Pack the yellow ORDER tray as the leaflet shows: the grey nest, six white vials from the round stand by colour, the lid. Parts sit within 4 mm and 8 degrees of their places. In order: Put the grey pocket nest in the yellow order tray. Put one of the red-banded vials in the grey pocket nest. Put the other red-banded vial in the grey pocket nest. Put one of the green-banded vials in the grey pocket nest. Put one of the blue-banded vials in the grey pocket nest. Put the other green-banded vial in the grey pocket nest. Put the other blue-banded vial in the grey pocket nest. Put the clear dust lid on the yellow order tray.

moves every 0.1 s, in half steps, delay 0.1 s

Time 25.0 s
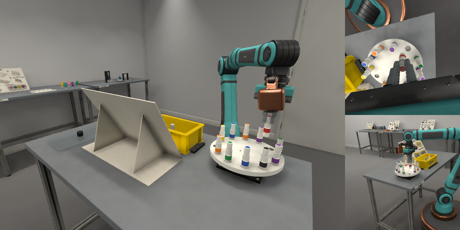C518 R579552398501600500581499441015

R379466541
R379478541499500503500
R379484541
R379486541
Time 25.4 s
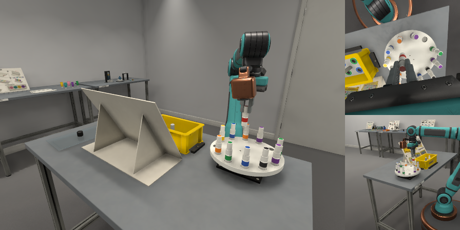C518 R560547407501600499581499441015

R381488540
R381488540
R379488541
R376490540
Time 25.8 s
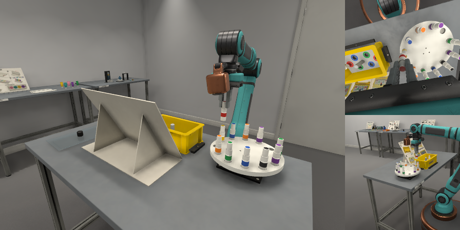C518 R542545415501600499581499441015

R373502542
R371520543
R379550541
R394578535
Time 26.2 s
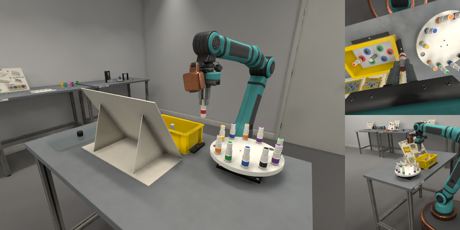C518 R523547424501600499581499441015

R421606527
R445622521
R468616513
R483598507
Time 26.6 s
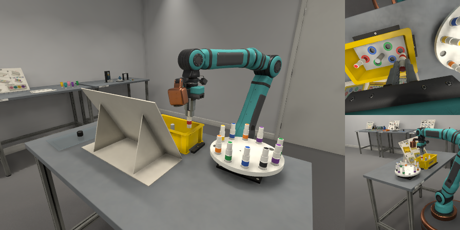C518 R513563429500600500581500441015

R495564503
hold
hold
hold
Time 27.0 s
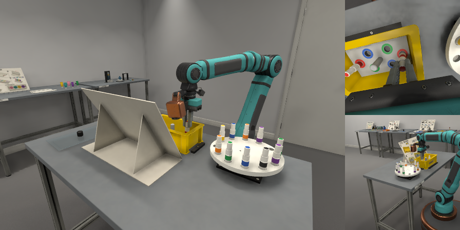C518 R512573430500600500581500441015

hold
R499508503
R499516503
R499524503
R501528502
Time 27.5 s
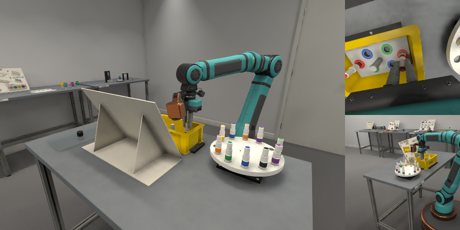C518 R512575430500600500581500441015

R501528502
R501526502
R501518502
hold
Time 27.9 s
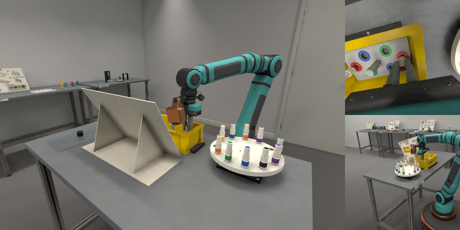C518 R512579430500600500581500441015

hold
hold
R500500500500500500511
hold
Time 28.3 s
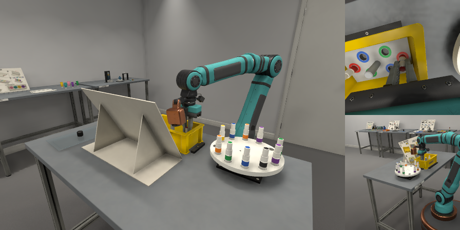C518 R512580430500600500581500441025

hold
hold
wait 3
R501472502
R503442501
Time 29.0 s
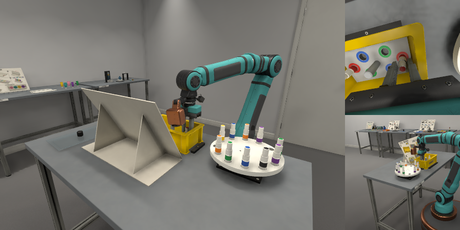C518 R512580430500600500581500441026

R508404493
R516382480
R532380458
R548392433500500500510
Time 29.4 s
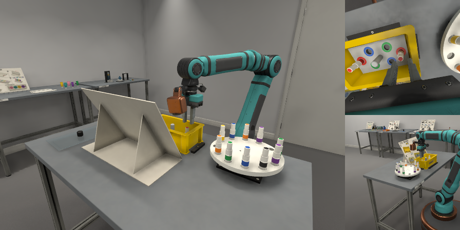C518 R514563426499600500581500441026

R565422410
R577450394
R585476385
R588494381
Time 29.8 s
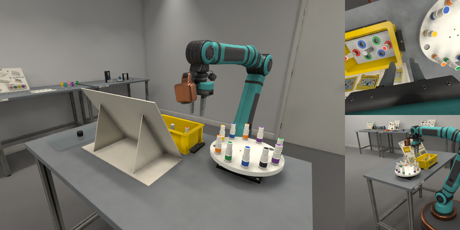C518 R523553410499600501581501441036

R589502379
R589508379
R589512379
R587520384
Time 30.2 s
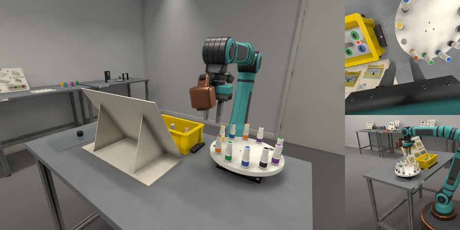C518 R532553391499600501581501441036

R574532405
R555540429
R533532459
hold
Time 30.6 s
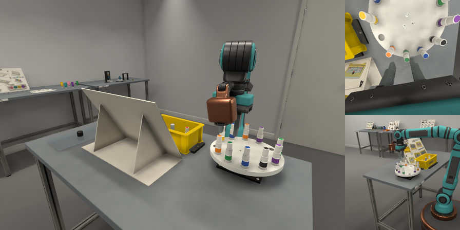C518 R542559374499600501581501441036

hold
hold
hold
R501518502
R501536502
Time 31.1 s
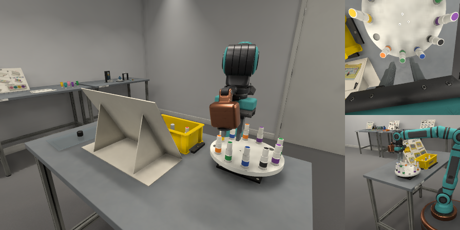C518 R542560373500600500581500441036

R501552502
R501554502
R499538503
R499520503
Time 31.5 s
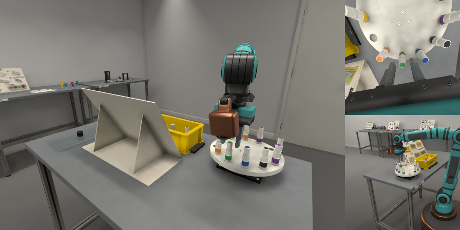C518 R542568373500600500581500441036

hold
R501500502500500500464
hold
hold
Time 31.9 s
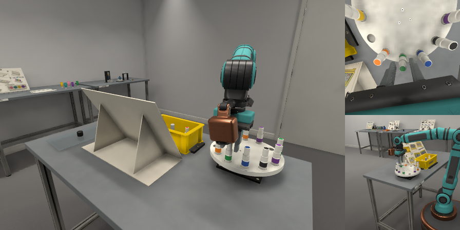C518 R542570373500600500581500441016

hold
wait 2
R501472502
R499442503
R495404507
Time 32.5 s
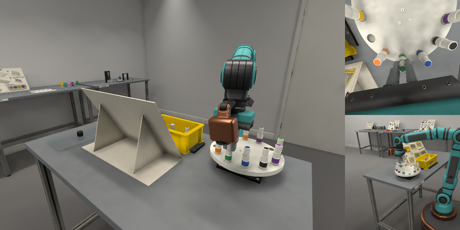C518 R542568373500600500581500441015

R485378515
R467374532
R445384550
R421420573
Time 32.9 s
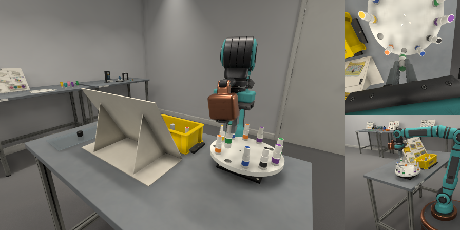C518 R539550376500600500581500441015

R405456588500500500500
R395492596
R393514600
R393528600
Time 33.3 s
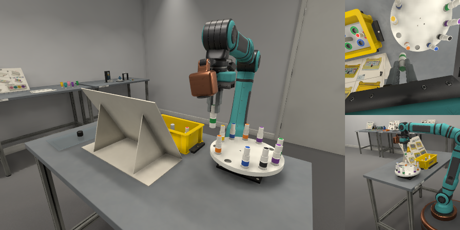C518 R526543391501600499581499441015

R391534601
R391534601
R391534601
R391534601
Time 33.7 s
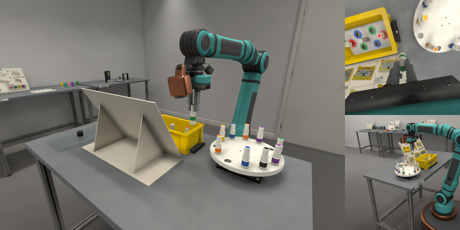C518 R513547406501600499581499441015

R391538601
R392544598
R395552596
R405570588
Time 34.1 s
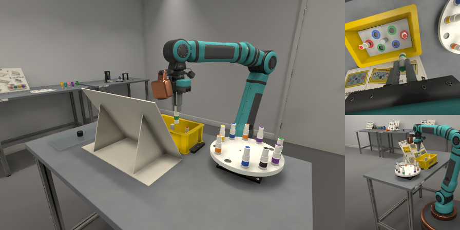C518 R496554426501600499581499441015

R417586577
R440592558
R465586535
R485560518
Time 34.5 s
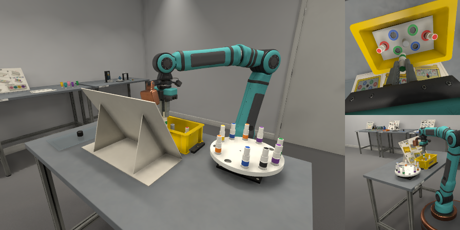C518 R485567439501600499581499441015

hold
hold
hold
hold
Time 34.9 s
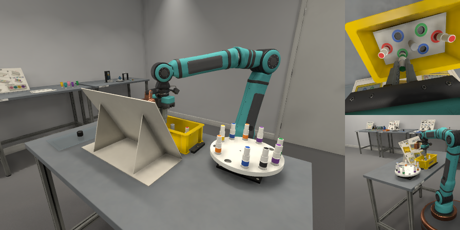C518 R483573440500600500581500441015

R502508504
R502516504
R502524504
R501528502
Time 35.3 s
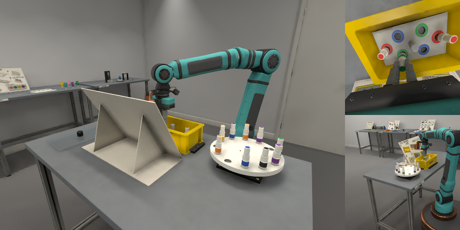C518 R483575441500600500581500441015

R501528502
R501526502
hold
R503508501
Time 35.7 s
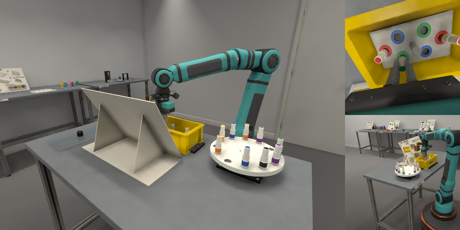C518 R483580441500600500581500441015

R503502501
hold
hold
R501500502500500500511
hold
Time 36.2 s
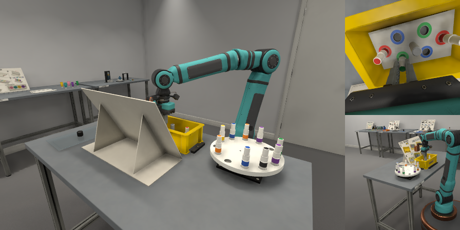C518 R484580441500600500581500441015

hold
hold
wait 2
R503472501
R507446501
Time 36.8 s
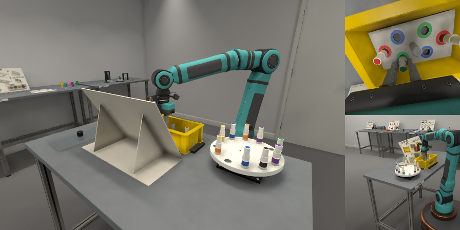C518 R483580441500600500581500441026

R526416497
R550402491
R583408485
R609426479500500500510
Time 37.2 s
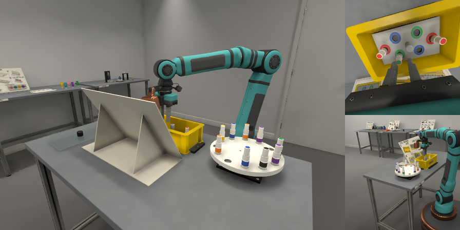C518 R489566439500600500581500441026

R628450476
R636466474
R639478474
R640484473
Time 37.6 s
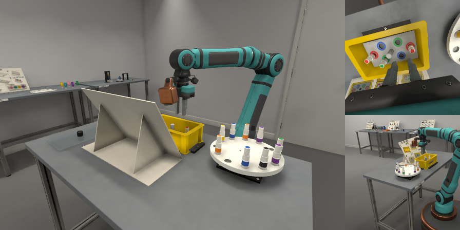C518 R510559431499600501581501441036

R640484473
R640486473
R635488476
R631488477
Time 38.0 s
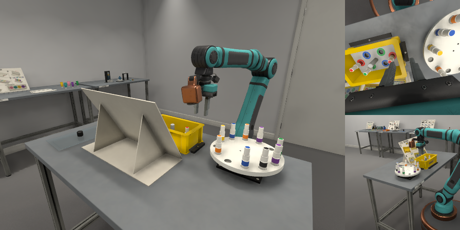C518 R531557424499600501581501441036

R624492476
R619496476
R609506479
R591518482
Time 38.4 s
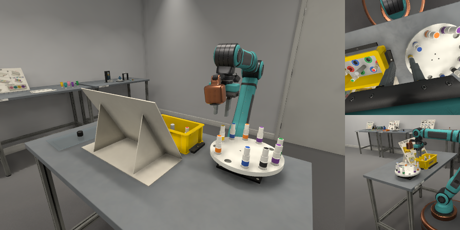C518 R550556418499600501581501441036

R568528486
R541524491
hold
hold
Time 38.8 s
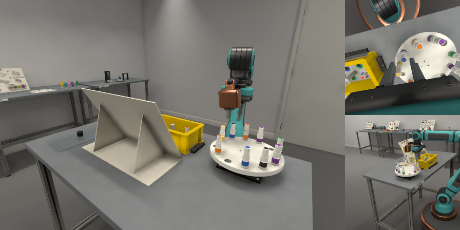C518 R558560415499600500581501441036

hold
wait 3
R499500498
hold
hold
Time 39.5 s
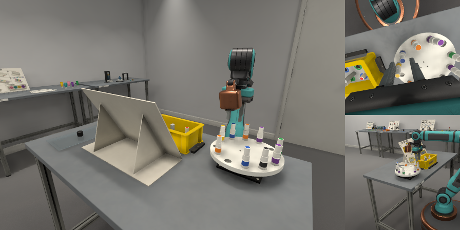C518 R559560415500600500581500441036

hold
R500518500
R500536500
R500552500
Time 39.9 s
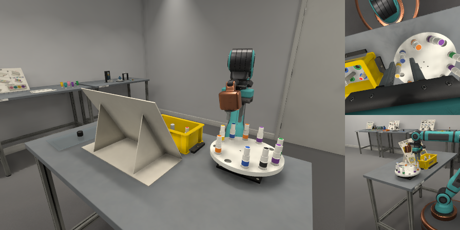C518 R558562415500600500581500441036

R500552500
R500540500
hold
hold
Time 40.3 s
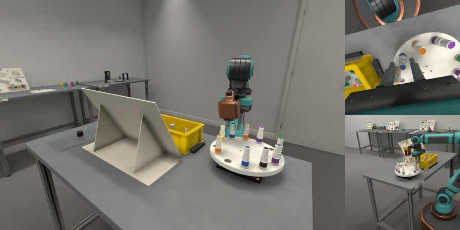C518 R558569415500600500581500441036

R500500500500500500464
hold
hold
hold
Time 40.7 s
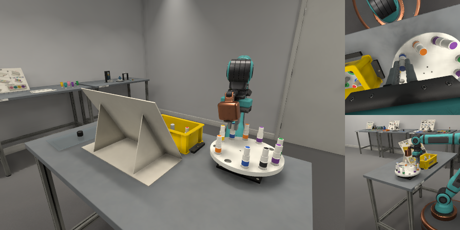C518 R558570415500600500581500441015

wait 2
R501474502
R495448503
R471424514
R441420525
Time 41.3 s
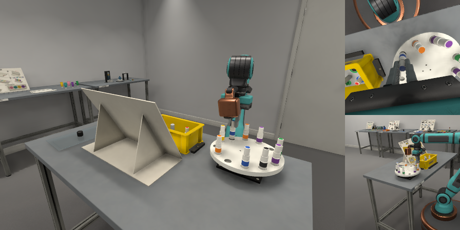C518 R557563415500600500581500441015

R417436536500500500500
R404460541
R398482542
R394494544
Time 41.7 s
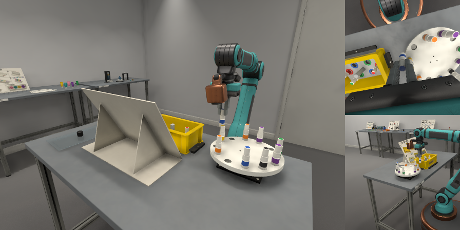C518 R544555423501600499581499441015

R392502545
R389504547
R383506548
R376508552
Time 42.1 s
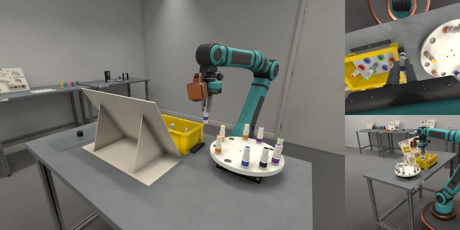C518 R528556432501600499581499441015

R370510555
R367514557
R367522557
R372542554
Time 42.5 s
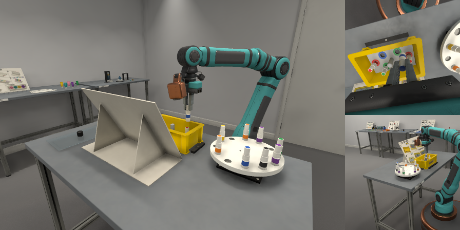C518 R508558443501600499581499441015

R384562550
R412576539
R444580526
R474562514
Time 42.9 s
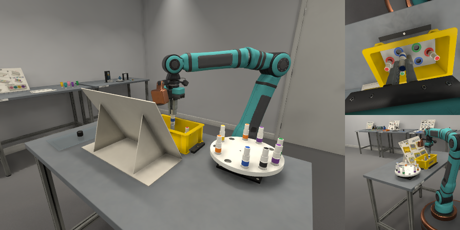C518 R493568452501600500581499441015

R490538508
hold
hold
hold
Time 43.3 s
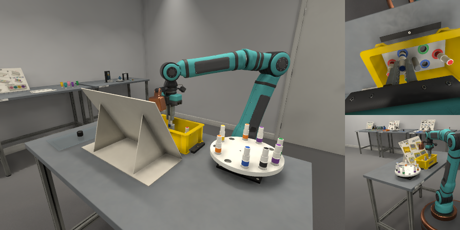C518 R492573453500600500581500441015

hold
hold
hold
R502498504
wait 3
R501506502
R501516502
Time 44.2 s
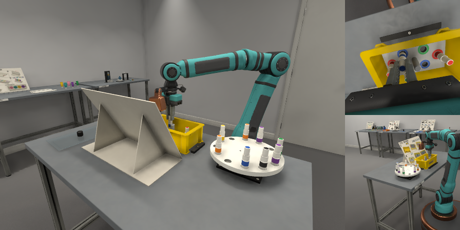C518 R492573453500600500581500441015

R501524502
R501526502
R501526502
R501526502
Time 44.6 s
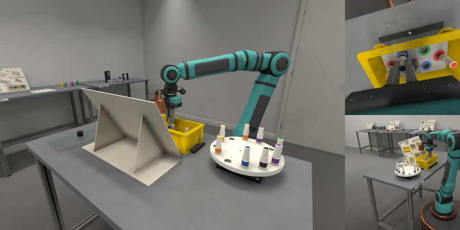C518 R492577453500600500581500441015

R501518502
hold
hold
hold
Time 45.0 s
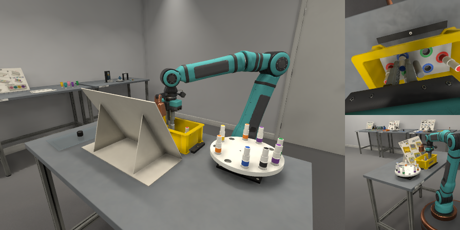C518 R492580453500600500581500441015

hold
R501498502500500500511
hold
hold
hold
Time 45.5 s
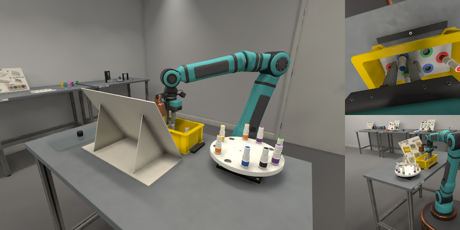C518 R492580453500600500581500441026

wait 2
R501472502
R506444499
R526414488
R551402472
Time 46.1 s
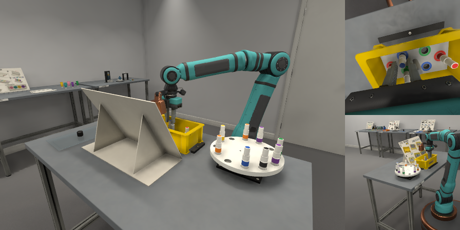C518 R492575453500600500581500441026

R581412456
R603432442500500500510
R618456433
R624472430
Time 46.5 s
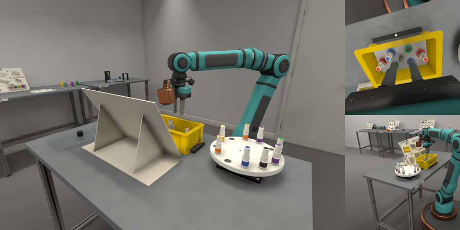C518 R506561442499600501581501441036

R625484432
R623488433
R619490435
R615490435
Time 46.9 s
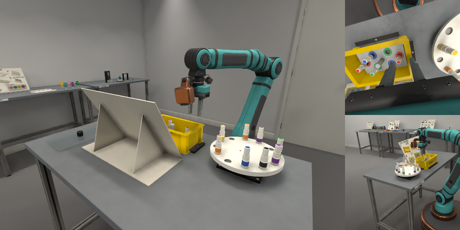C518 R522559430499600501581501441036

R613492436
R612492434
R612492434
R612492434
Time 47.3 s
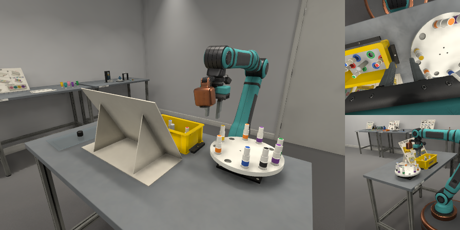C518 R539558417499600501581502441036

R613492436
R617492434
R619492430
R624492428
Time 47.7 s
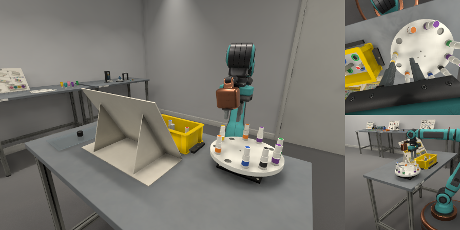C518 R558556402499600501581501441036

R628494426
R630496425
R628504426
R611516437
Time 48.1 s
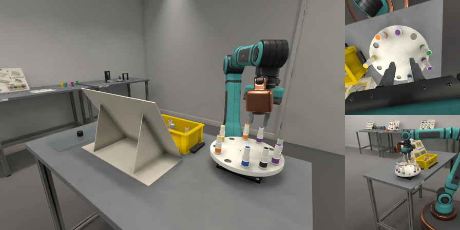C518 R576555388499600501581501441036

R587530450
R554528470
R529520486
R511508496
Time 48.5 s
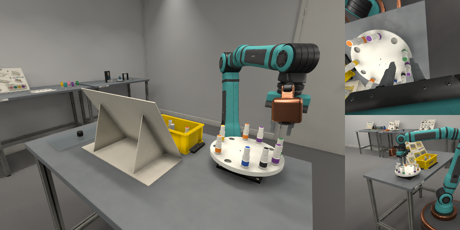C518 R586559380499600501581501441036

hold
hold
hold
R501518502
R501536502
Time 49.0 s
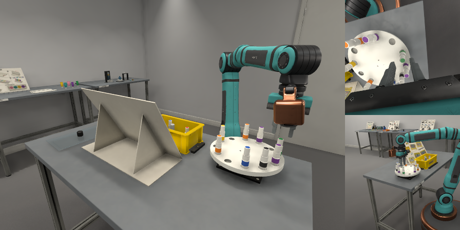C518 R587560380500600500581500441036

R501552502
R501552502
R499538503
R499520503
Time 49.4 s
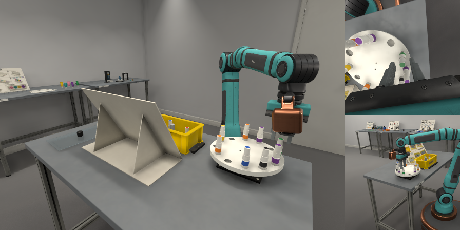C518 R587567380500600501581500441036

hold
R501500502498500501464
hold
hold
